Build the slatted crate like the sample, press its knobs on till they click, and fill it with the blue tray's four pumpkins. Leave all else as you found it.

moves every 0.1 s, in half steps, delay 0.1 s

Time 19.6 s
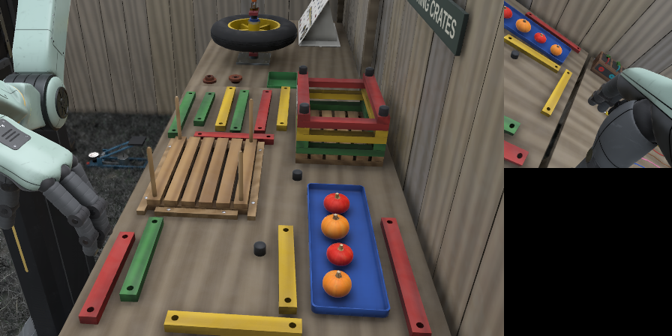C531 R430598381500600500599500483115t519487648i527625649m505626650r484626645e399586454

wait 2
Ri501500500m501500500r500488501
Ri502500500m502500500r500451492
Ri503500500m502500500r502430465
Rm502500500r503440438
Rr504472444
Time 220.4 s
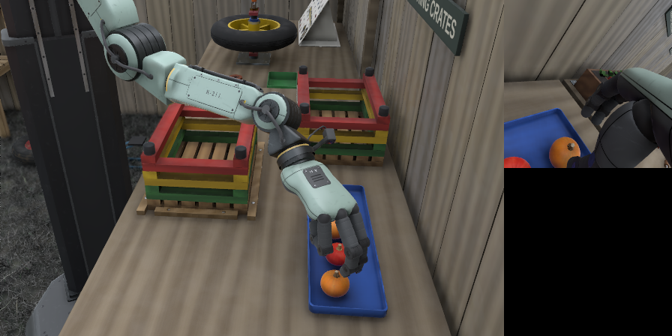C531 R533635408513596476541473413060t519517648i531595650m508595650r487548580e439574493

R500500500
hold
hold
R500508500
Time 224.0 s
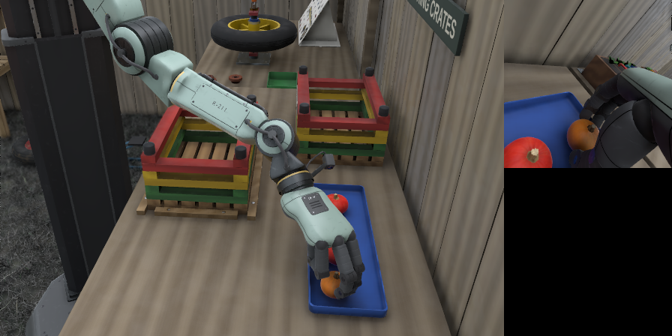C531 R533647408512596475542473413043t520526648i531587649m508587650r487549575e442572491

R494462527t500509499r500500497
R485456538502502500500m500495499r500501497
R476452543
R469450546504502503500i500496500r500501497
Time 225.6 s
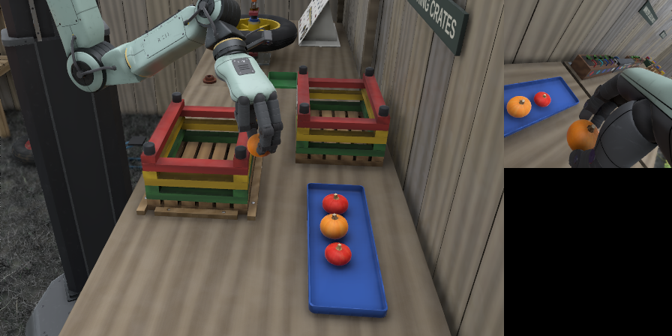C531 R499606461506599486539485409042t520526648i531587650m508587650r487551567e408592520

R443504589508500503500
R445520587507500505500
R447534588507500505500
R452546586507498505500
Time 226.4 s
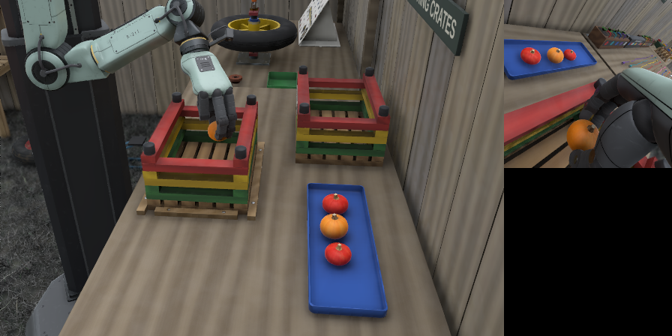C531 R478621499502600495540495408042t520526648i531587650m508587650r487551567e380594527

R491572565506498503500
R500566557506496503500
R503558547
R505546535504498501500
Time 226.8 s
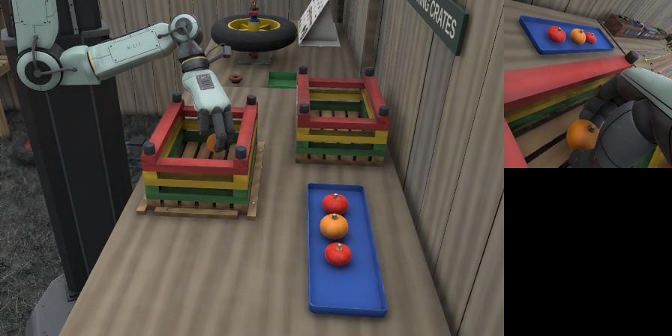C531 R476636513500600499542499409042t520526648i531587650m508587650r487551567e376593524

R507532523
R506518513502498500500
hold
hold
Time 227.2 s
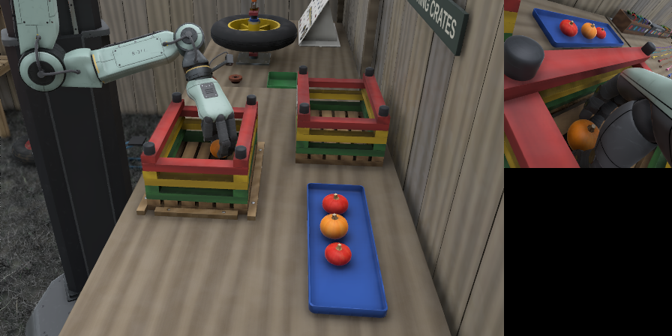C531 R477641517500600500543499410042t520526648i531587650m508587650r487551567e377593524

hold
Rt500505499i500498499m500498499
R500502500t501500500i500500501m500499500
Rt500499500i500501500m500501500
R498500500i500501500
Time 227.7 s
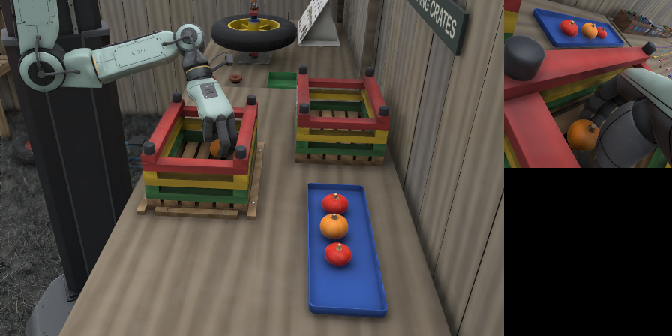C531 R477641517500600500543500410045t520524648i531588651m508588650r487551567e377593524

R495478493t500499500m500501500
R490452482t500499500i500502500m500501500
R492432473500498500500t500495500i500505500m500505500r500500501
R495424465500496500500t500492500i500508500m500508500r500498506
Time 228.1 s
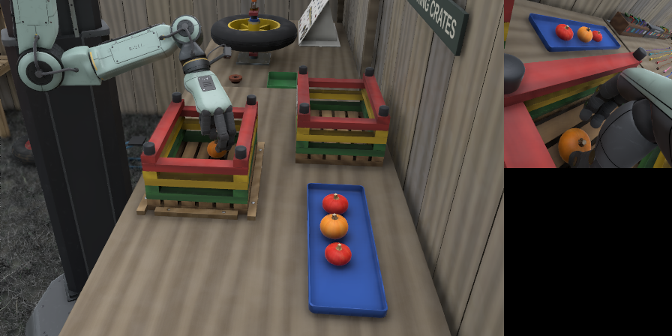C531 R476634515500600500543500410047t520523648i531589650m508589650r487551567e376593524

R504420458500496500500t500491500i500509500m500509500r500498509
R515424452500494500500i500506500r500498508
R534436446500492500500r500500506
R552452443498490502500
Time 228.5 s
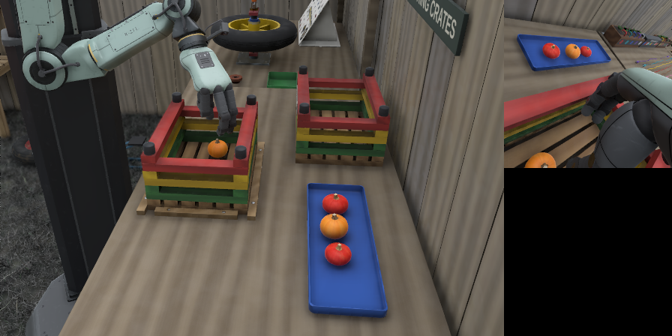C531 R478618505500600501547501412065t519514649i531598650m508598650r487548576e379594526

R571470441498486502500r500500502
R585488441500484500500r500500501
R591504444500482498500r500500501
R592514448498482498500
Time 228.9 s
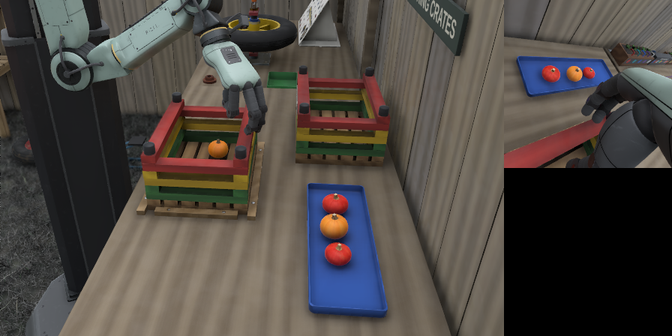C531 R497613490499600501558502419066t519514648i531599650m508599650r487549579e400593525

R592526450498480498500
R591536454498480498500
R591544456498480498500
R589550458500480498500
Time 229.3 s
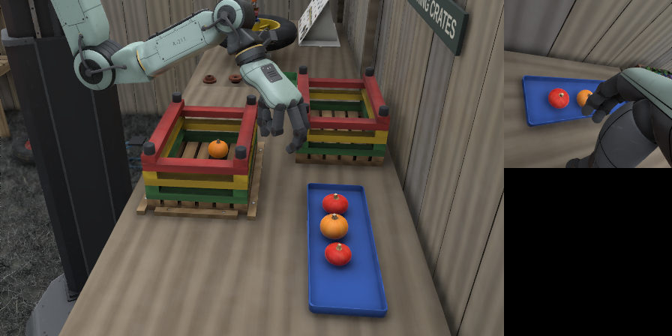C531 R517620479499600501570501429066t520514648i531599650m508599650r487549580e415590519

R586554460500480498500
R582556461499482496500
R575554468499484496500
R564550473501488496500
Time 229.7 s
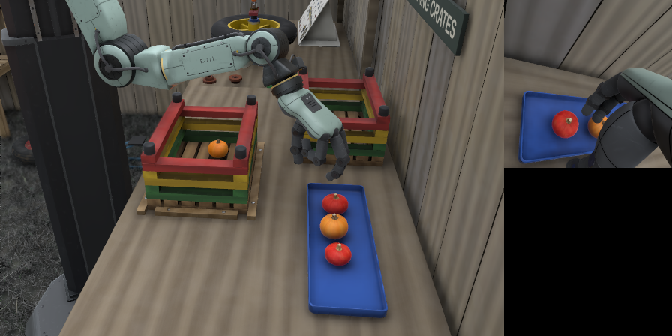C531 R535631470498600501580502439066t520514648i531599650m508599650r487549580e428585513

R547538480500492498500
R530526488498494498500
R515514496
hold
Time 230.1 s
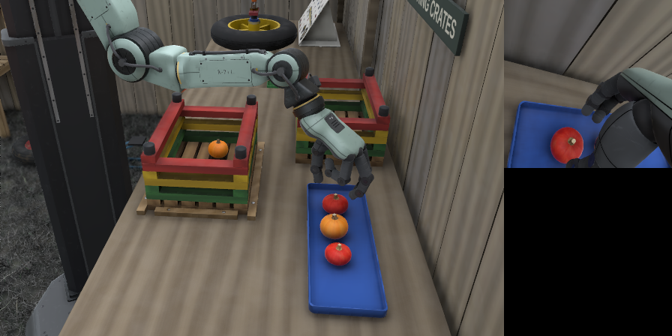C531 R542637467499600500582501443066t520514648i531599650m508599650r487549580e435582510

hold
hold
hold
hold
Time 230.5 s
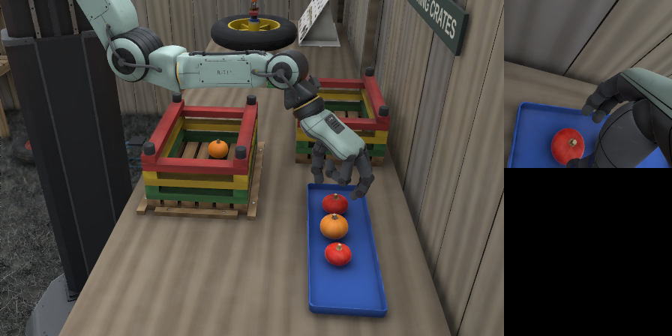C531 R542637467500600500582500443066t520514648i531599650m508599650r487549580e434582510

R498512502
R497526504
R497542504
R500550502
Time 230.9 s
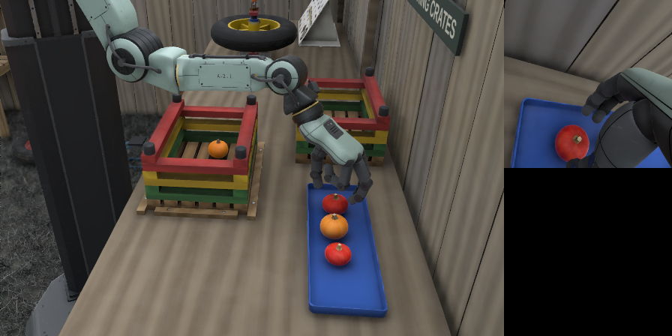C531 R542641468500600500582500443066t520514648i531599650m508599650r487549580e434582510

R500542502
R500526500
hold
R498502500
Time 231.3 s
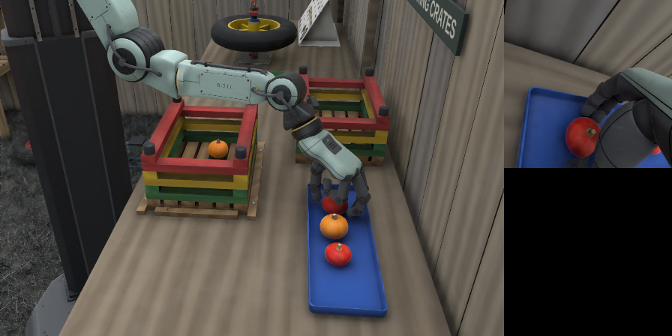C531 R542649468499600500582501443066t520514648i531599650m508599650r487549580e434582510

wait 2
R500500500t500502500i500498500m500498500
Rt500506500i500495500m500495500
Rt500509500i500491500m500492500
Rt500511500i500490500m500490500
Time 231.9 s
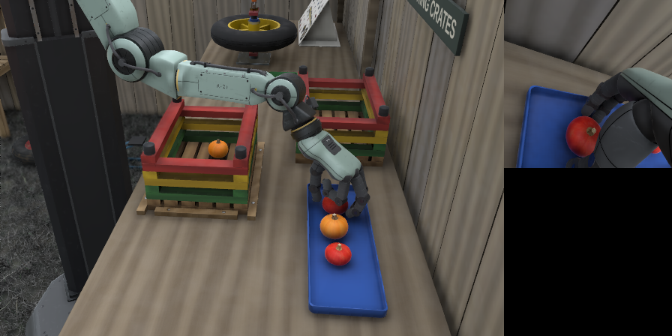C531 R542649468500600500582500443060t520517649i531596650m508596650r487549580e434582510

Rt500502500i500499500m500499500
Rt500504499i499499499m500499499r500500498
Rt501509499i499497499m500497499r500500496
hold
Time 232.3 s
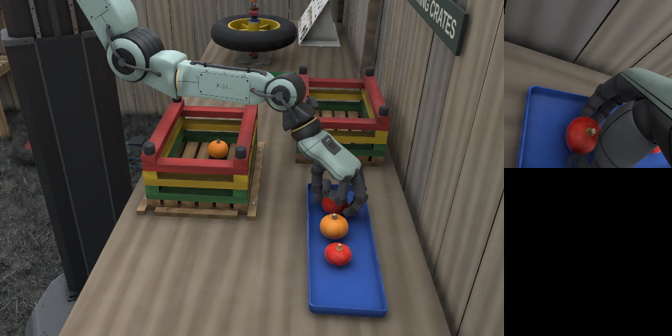C531 R542649468500600500582500443051t520521648i531592650m508592649r487549579e434582510

R498496502t500509499i500495500m500495499r500500496
R489474505500504500500t500509499i500494500m500494499r500500497
R479448509500508500500r500500497
R462432513500510500500r500501497
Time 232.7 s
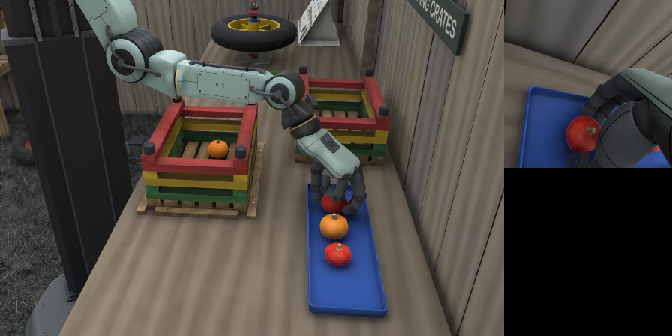C531 R540645468500600500581500442049t519522649i531591650m509591650r487549574e431584512

R445428517500510500500t501510499r500501497
R433426519500512500500
R424426522502516502500r500501497
R420430523502518502500
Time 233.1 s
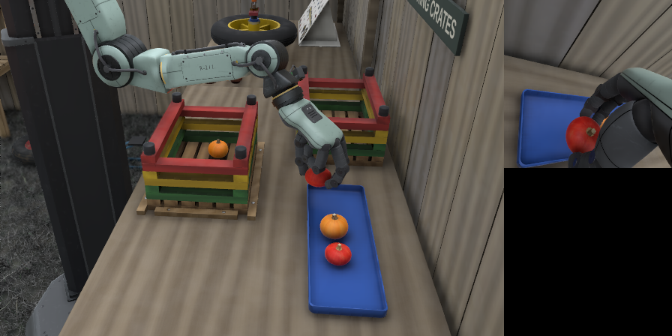C531 R528629472501600500575499434049t519522649i531590650m509591650r487550570e420589516

R416434525502520502500
R412440526502520502500r500501498
R407446527500520502500
R405458531499518504500
